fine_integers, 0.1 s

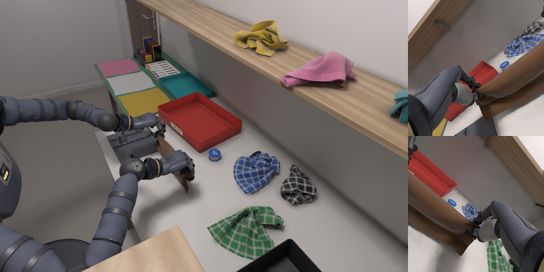R 654 -139 912, 51 5 -86, 83 22 51, 0, tips 17 36 124, 21 52 126, 8 51 126, -13 47 121, -27 49 109. L 634 89 913, 51 5 -86, -86 0 -51, 0, tips 14 -36 125, 24 -49 125, 6 -52 125, -10 -43 56, -22 -42 51. Base. Camera 429 -760 1588, 33 71 -62, 91 -42 1
65443,-13924,91246,16768,21218,5146,47,1690,3618,12440,2130,5220,12609,845,5110,12620,-1259,4656,12122,-2731,4922,10876,63357,8868,91348,-19083,18884,-4765,0,1400,-3602,12470,2445,-4881,12527,649,-5168,12516,-1008,-4330,5581,-2174,-4182,5116,0,0,0

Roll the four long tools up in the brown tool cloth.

65856,-13796,91264,16514,20912,5476,0,2014,7437,10405,1892,2956,11486,539,3887,11932,-1256,4638,12113,-2722,4919,10876,63713,8914,91269,-18819,18608,-5124,0,2029,-7550,10418,1743,-3036,11643,431,-3396,11464,-1021,-4361,5556,-2134,-4179,5118,0,0,0
